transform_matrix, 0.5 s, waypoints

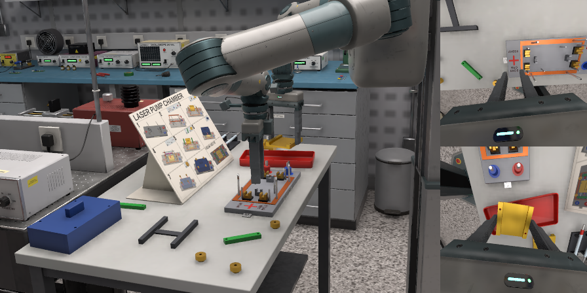R 330 -283 89, -1 -1 -100, 91 -42 0, 89. L 380 130 108, 0 0 -100, -12 -99 0, 34. Base. Camera 223 1533 633, 17 -94 -29, -99 -16 -5
right matrix: 0.417 0.909 -0.005 0.330 0.909 -0.417 -0.007 -0.283 -0.008 -0.002 -1.000 0.089; gripper: 0.089
left matrix: 0.993 -0.116 0.000 0.380 -0.116 -0.993 -0.002 0.130 0.000 0.002 -1.000 0.108; gripper: 0.034
base: 0.000 0.000 0.000

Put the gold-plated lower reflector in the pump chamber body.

right matrix: 0.251 0.968 0.001 0.367 0.968 -0.251 -0.002 -0.073 -0.002 0.002 -1.000 0.124; gripper: 0.080
left matrix: 0.926 0.378 -0.001 0.403 0.378 -0.926 -0.001 0.286 -0.001 0.000 -1.000 0.062
